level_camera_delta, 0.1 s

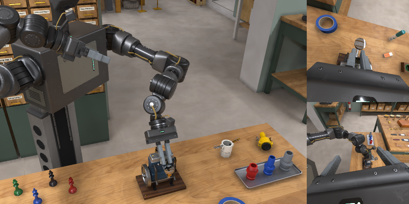R -167 393 896, 81 50 31, 45 -20 -87, 110. L 59 763 806, 22 75 -63, -95 0 -33, 14. Camera 927, 1 53 85, 100 -1 0

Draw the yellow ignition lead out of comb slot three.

L501500501499500500486
